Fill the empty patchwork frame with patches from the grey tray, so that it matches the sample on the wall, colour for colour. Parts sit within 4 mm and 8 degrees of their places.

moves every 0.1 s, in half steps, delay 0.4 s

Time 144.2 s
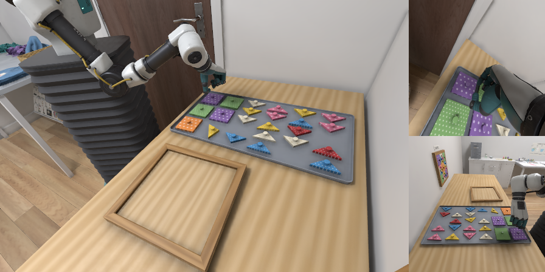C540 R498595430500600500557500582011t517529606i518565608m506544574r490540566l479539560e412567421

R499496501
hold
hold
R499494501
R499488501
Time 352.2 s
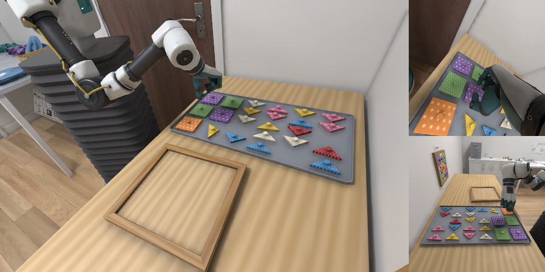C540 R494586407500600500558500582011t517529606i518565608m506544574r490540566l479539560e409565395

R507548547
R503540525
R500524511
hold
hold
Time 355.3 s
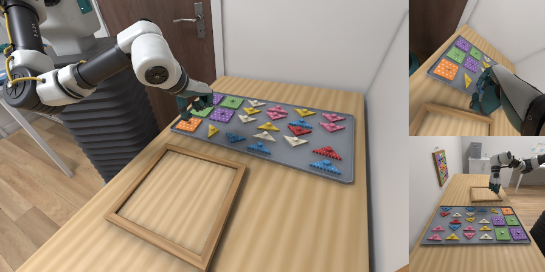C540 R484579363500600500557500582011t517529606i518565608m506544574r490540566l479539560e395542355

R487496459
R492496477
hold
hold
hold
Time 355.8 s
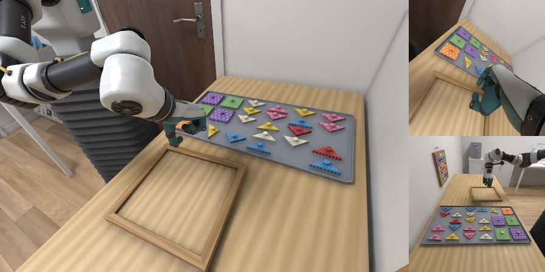C540 R480579341500600500557500582011t517529606i518565608m506544574r490540566l479539560e395532349

R506496534
R513498566
R518500598
R520500610
R523502619
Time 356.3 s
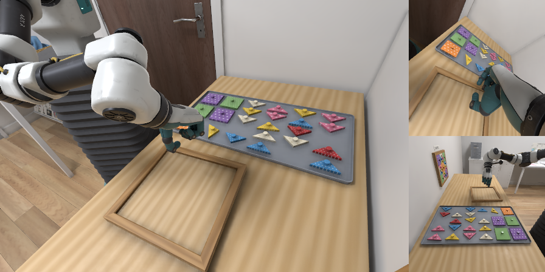C540 R479579337500600500557500582011t517529606i518565608m506544574r490540566l479539560e395531348

R524504620
R524506620
R523508619
R523510619
R523512619
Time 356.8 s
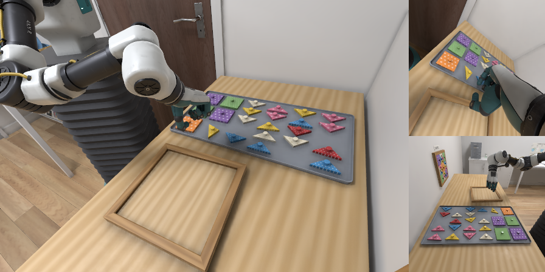C540 R484579360500600500557500582011t517529606i518565608m506544574r490540566l479539560e395540354

R523516619
R521518617
R521524617
R521526615
R521534612
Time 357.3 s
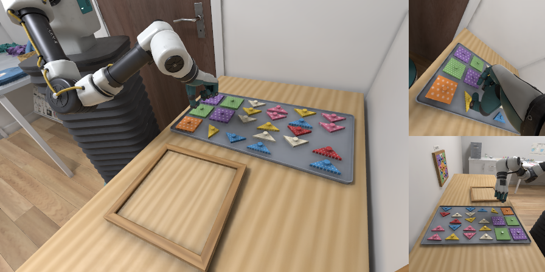C540 R490582389500600500557500582011t517529606i518565608m506544574r490540566l479539560e403558375

R521540609
R517548593
R514552579
R507546549
R503540528
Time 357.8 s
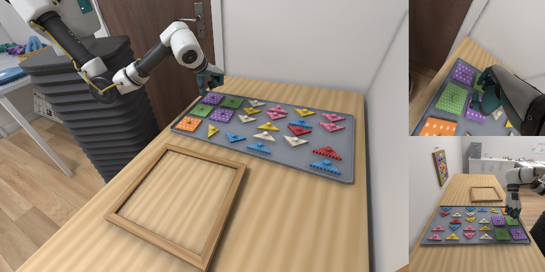C540 R496590418500600500557500582011t517529606i518565608m506544574r490540566l479539560e411567408

R499522510
hold
hold
R499494501
R499488501
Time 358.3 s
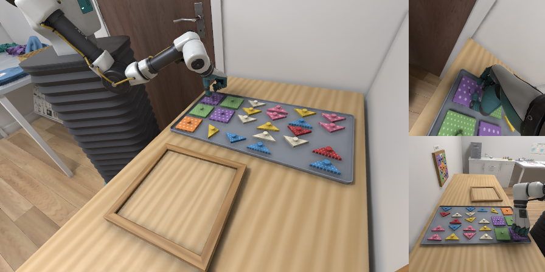C540 R499602435500600500557500582011t517529606i518565608m506544574r490540566l479539560e411567425

R499466501
R500444500
R499428496
R494426486
R492424463
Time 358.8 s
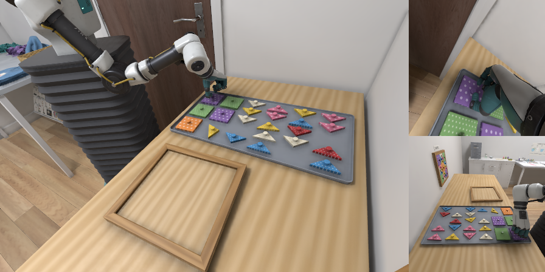C540 R499602435500600500557500582011t517529606i518565608m506544574r490540566l479539560e411567426

R486426441
R482442417
R477464401
R476484394
R475492395
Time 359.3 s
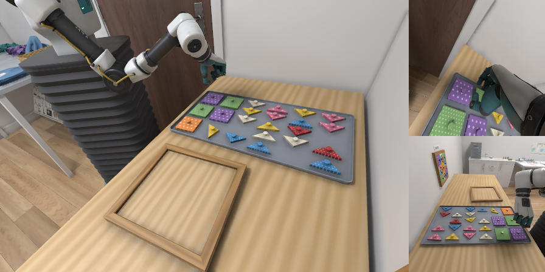C540 R498585430500600500557500582011t517529606i518565608m506544574r490540566l479539560e415566423

R475496395
R475496395
R476498394
R476498394
R477498393
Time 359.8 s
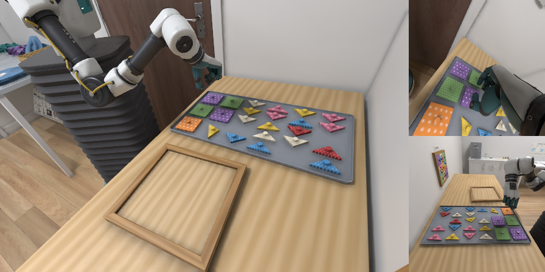C540 R493578404500600500557500582011t517529606i518565608m506544574r490540566l479539560e411563394

R476496394
R476496394
R476496394
R476496394
R476496394
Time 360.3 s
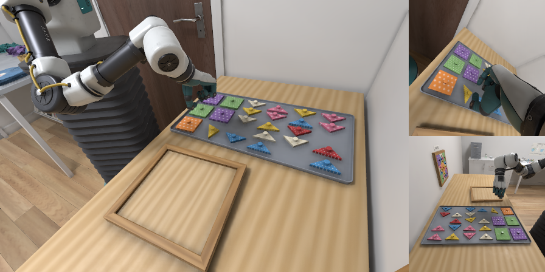C540 R487579377500600500557500582011t517529606i518565608m506544574r490540566l479539560e400551365

R479496405
R482496419
R484496439
R487498459
R493496479
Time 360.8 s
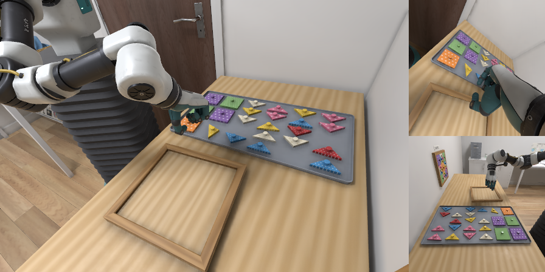C540 R482579350500600500557500582011t517529606i518565608m506544574r490540566l479539560e394536351

R497496494
hold
hold
R504496530
R510498558
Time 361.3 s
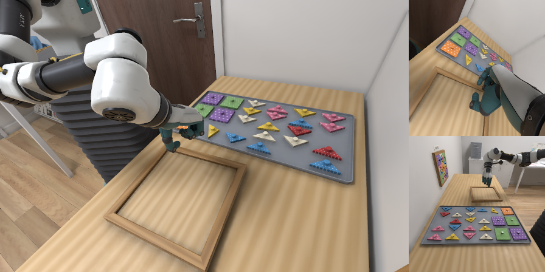C540 R479578337500600500557500582011t517529606i518565608m506544574r490540566l479539560e395531348

R516500586
R518500600
R521500609
R521502609
R520504607
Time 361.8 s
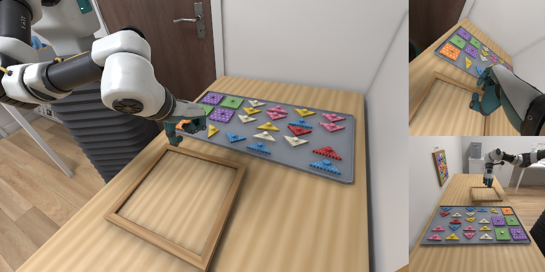C540 R480579344500600500557500582011t517529606i518565608m506544574r490540566l479539560e394533349

R521506609
R523506607
R521510609
R520512607
R521514606
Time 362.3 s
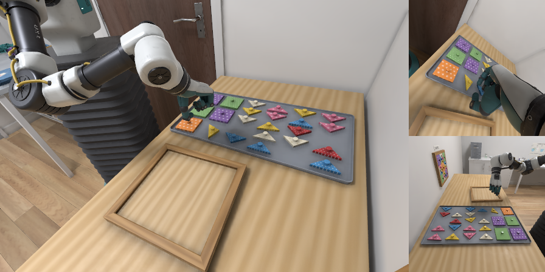C540 R486580371500600500557500582011t517529606i518565608m506544574r490540566l479539560e396545358

R520516605
R520520605
R518524603
R518528603
R520534602
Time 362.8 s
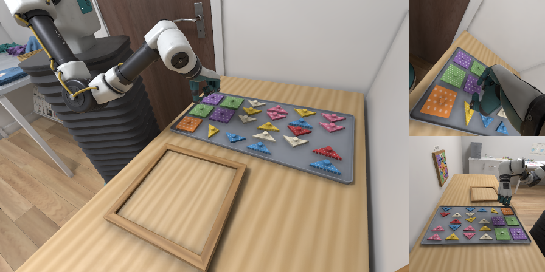C540 R492584398500600500557500582011t517529606i518565608m506544574r490540566l479539560e405561382

R518540598
R516544581
R510546561
R506542540
R501536521
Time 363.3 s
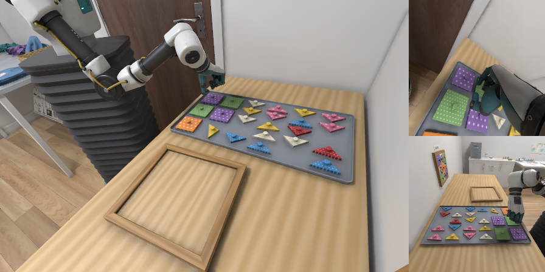C540 R497592424500600500557500582011t517529606i518565608m506544574r490540566l479539560e412567412

R499520510
hold
hold
hold
R499494501
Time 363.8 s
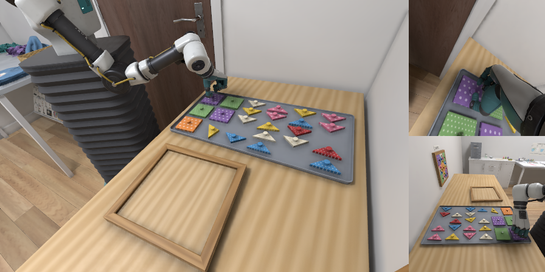C540 R499603435500600500557500582011t517529606i518565608m506544574r490540566l479539560e412567425

R499486501
R500466500
R500444500
R499430496
R494426486
R490422465
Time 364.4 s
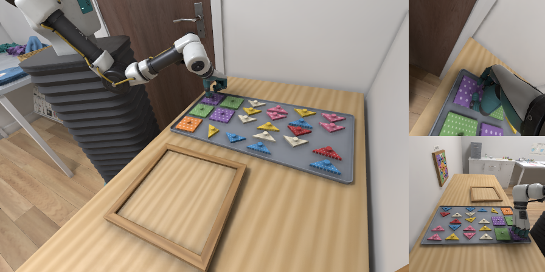C540 R499602435500600500557500582011t517529606i518565608m506544574r490540566l479539560e411567426

R486424441
R482442417
R477464401
R475484393
R475492395
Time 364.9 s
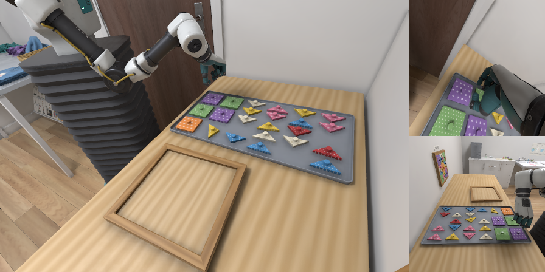C540 R498585430500600500557500582011t517529606i518565608m506544574r490540566l479539560e415566423

R476496394
R476496394
R476498394
R476498394
R476498394
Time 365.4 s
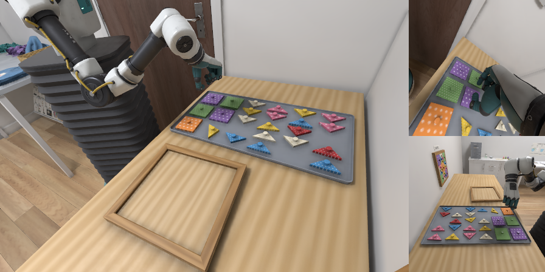C540 R493578405500600500557500582011t517529606i518565608m506544574r490540566l479539560e411563394

R476496394
R476496394
R476496391
R475498393
R475496395
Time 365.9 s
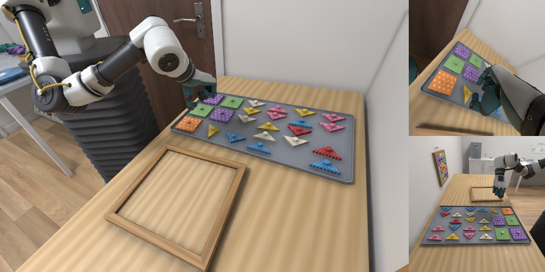C540 R487579377500600500557500582011t517529606i518565608m506544574r490540566l479539560e400551366

R479496405
R483496418
R486496441
R489496458
R493496479
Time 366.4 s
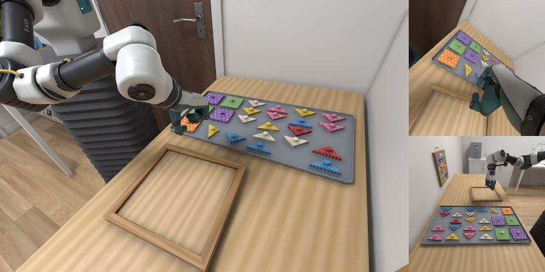C540 R482579350500600500557500582011t517529606i518565608m506544574r490540566l479539560e394536351

hold
hold
hold
R504496533
R510498566
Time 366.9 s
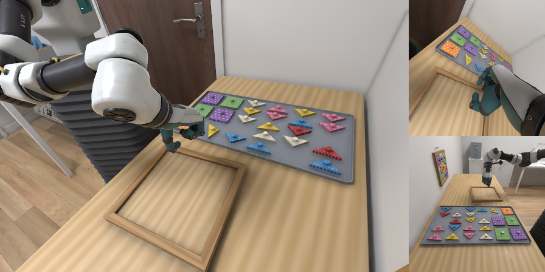C540 R479579337500600500557500582011t517529606i518565608m506544574r490540566l479539560e395531348

R518500598
R521500612
R524502620
R524504620
R523506619
R523508619
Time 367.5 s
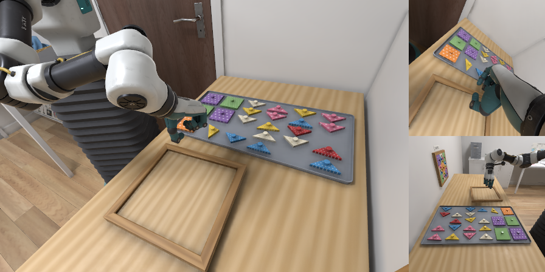C540 R481579348500600500557500582011t517529606i518565608m506544574r490540566l479539560e394535350

R523510616
R524512617
R524516617
R523518616
R521524617
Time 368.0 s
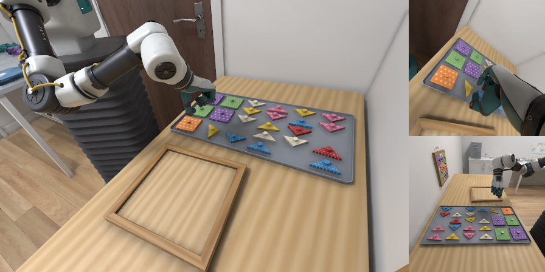C540 R487581378500600500557500582011t517529606i518565608m506544574r490540566l479539560e399551365

R521528615
R520534613
R520538607
R517546596
R514552576
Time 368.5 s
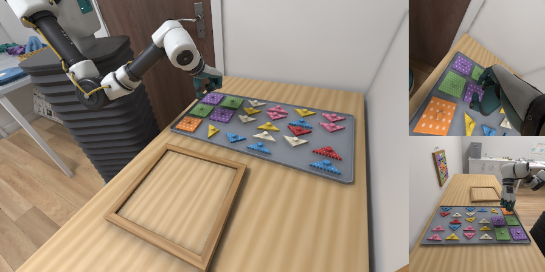C540 R494586407500600500557500582011t517529606i518565608m506544574r490540566l479539560e409565395

R508550551
R503540528
R499522510
hold
R499498501
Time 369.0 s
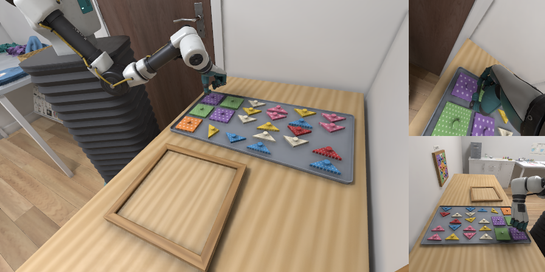C540 R499597432500600500557500582011t517529606i518565608m506544574r490540566l479539560e412567422

hold
hold
R499492501
R499486501
R499466501
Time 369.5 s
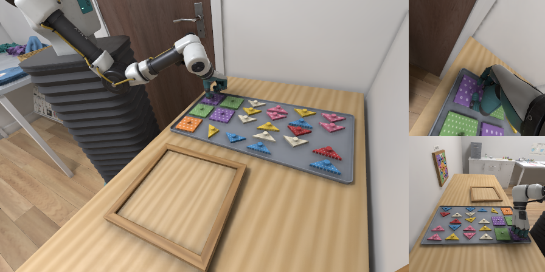C540 R499603435500600500557500582011t517529606i518565608m506544574r490540566l479539560e411567425

R499444501
R499428496
R494426486
R492424463
R487424439
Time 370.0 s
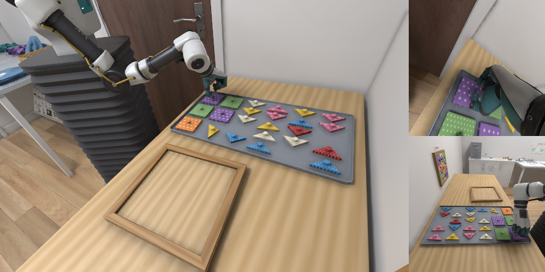C540 R499599435500600500557500582011t517529606i518565608m506544574r490540566l479539560e412567426

R480442415
R476464402
R475484395
R476492394
R476498394
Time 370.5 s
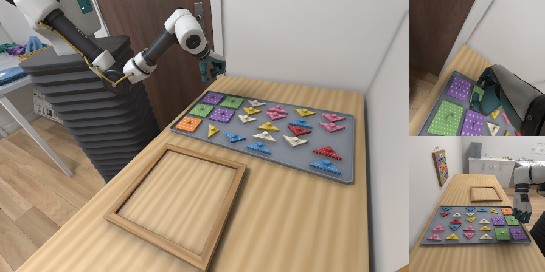C540 R498581426500600500557500582011t517529606i518565608m506544574r490540566l479539560e415565419

R476496391
R476498394
R476496394
R476498394
R476496394
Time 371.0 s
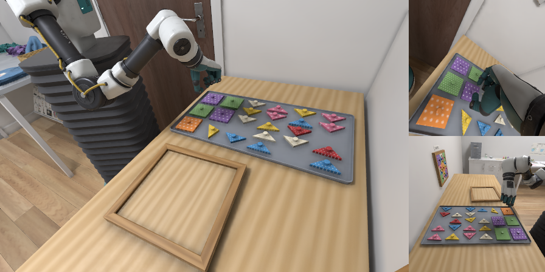C540 R492578399500600500557500582011t517529606i518565608m506544574r490540566l479539560e409562388

R475496393
R476496391
R476498394
R476496397
R477496404
